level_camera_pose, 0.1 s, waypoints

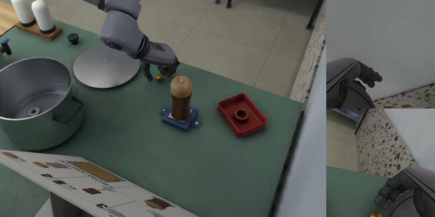R -25 617 631, 0 100 0, 89 0 46, 39, tips 15 20 124, 23 73 125, 5 74 126, -11 40 66, -27 38 59. L 339 440 751, 0 100 0, -99 0 15, 96, tips 15 12 123, 26 -105 124, 5 -106 125, -16 -106 122, -40 -102 103. Base. Camera 644, -2 78 63, 100 2 0
R494654408500600500589500546039t500500500i500500500m500500500r500500500l500500500 L585610438500600500401500515096t500500500i500500500m500500500r500500500l500500500 B500500500

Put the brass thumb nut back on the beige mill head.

R494657408500600500589500546034t500503500i500497500m500496500l500500499
